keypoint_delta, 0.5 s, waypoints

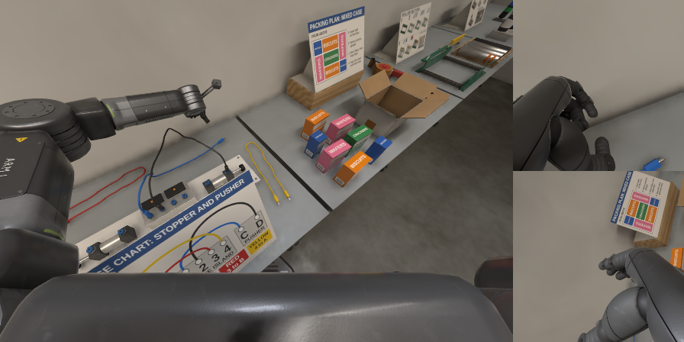R 183 -3 299, -85 7 51, 51 27 82, 96, tips 15 -12 123, 21 106 124, 4 106 125, -13 107 122, -28 104 102. L -226 480 588, 13 96 25, 65 11 -75, 16, tips 17 -25 106, 17 -68 108, 6 -43 75, -10 -40 66, -21 -39 59. Base. Head 0 56. Camera 639, 0 84 55, 100 0 0

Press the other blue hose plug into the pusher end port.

R501500500 L546623502527495493514503494t500501500i500500500m500500500r500500500l500500499 B500500500 E500499
